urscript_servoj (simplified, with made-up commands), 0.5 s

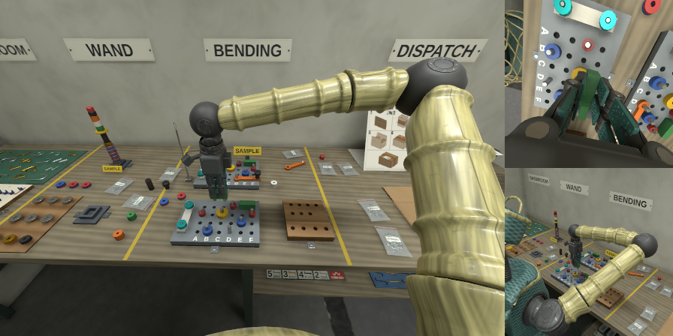R joints 117 28 75 116 -69 -79 3, 592 28 908, 0 0 -100, 98 -18 0, 19. Torso joints 462. Base. Head -9 37. Camera 136 -13 1324, 79 -12 -60, -15 -99 0
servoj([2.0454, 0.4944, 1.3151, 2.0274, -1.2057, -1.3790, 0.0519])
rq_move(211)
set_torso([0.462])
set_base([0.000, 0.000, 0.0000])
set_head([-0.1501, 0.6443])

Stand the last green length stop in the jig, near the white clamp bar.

servoj([1.9844, 0.4023, 1.2847, 1.9592, -1.2662, -1.3224, 0.0752])
rq_move(255)
set_base([0.000, 0.000, 0.0002])
